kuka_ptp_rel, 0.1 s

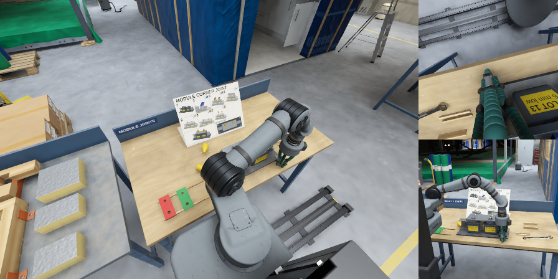R joints 9 72 67 74 -12 46 58, 287 -476 814, 0 -1 -100, -48 88 -1, 17. Torso joints 806. Base. Camera 9 132 1637, 58 -31 -76, -47 -88 0

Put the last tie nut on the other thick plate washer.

PTP_REL {A1 0.00, A2 0.01, A3 -1.17, A4 0.61, A5 -0.16, A6 0.64, A7 -1.20}
GRIP(9.9)
